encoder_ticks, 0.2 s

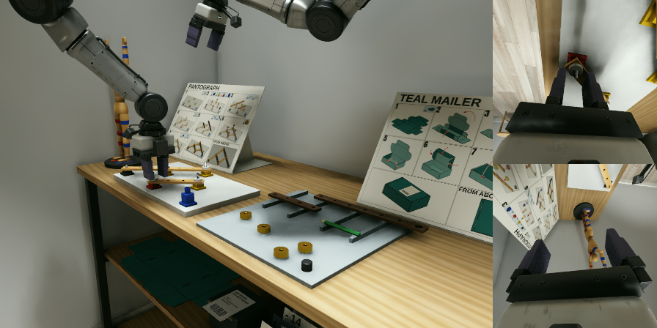R joints 53 -17 -57 73 39 -90 10, 494 237 396, 15 35 -93, -85 53 6, 94. L joints 40 60 -104 101 40 -45 -74, 273 356 60, 0 0 -100, 62 -78 0, 30. Torso joints 543. Camera -702 146 336, 97 -3 -25, -3 -100 -1
2657,1860,1395,2875,2493,1020,2166,94,2502,2729,860,3200,2508,1541,1201,30,543

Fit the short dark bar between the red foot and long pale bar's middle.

2656,1860,1395,2876,2493,1020,2166,94,2498,2729,867,3245,2484,1505,1235,34,543
